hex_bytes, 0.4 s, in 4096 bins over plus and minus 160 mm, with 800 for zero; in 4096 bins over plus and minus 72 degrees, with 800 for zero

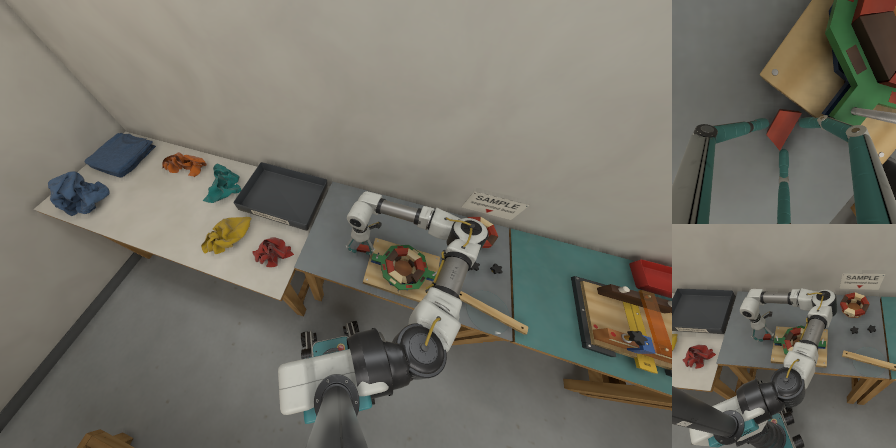R 119 1019 447, 12 99 -3, -21 0 -98, 52, tips 0 -32 200, 28 16 200, -28 16 200. Base. Camera 1045, 0 87 50, 100 0 0

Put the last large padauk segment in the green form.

800800800800800800C768008718007967CA8018687C47FF800800800
